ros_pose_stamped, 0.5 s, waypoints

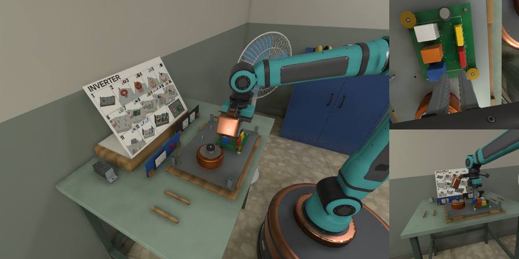R 439 294 932, 1 -1 -100, -91 -40 0, 15. Base. Camera 77 818 1385, 62 -53 -58, -66 -75 -1
pose: {position: {x: 0.4394, y: 0.2944, z: 0.9324}, orientation: {x: 0.838, y: -0.546, z: 0.004, w: 0.000}}
gripper: {position: 0.0148}
base: {forward: 0.0000, left: 0.0000, turn_left: 0.000}

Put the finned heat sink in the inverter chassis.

pose: {position: {x: 0.4830, y: 0.4899, z: 0.9571}, orientation: {x: 0.953, y: -0.301, z: 0.011, w: 0.019}}
gripper: {position: 0.0485}
base: {forward: 0.0000, left: 0.0002, turn_left: 0.000}
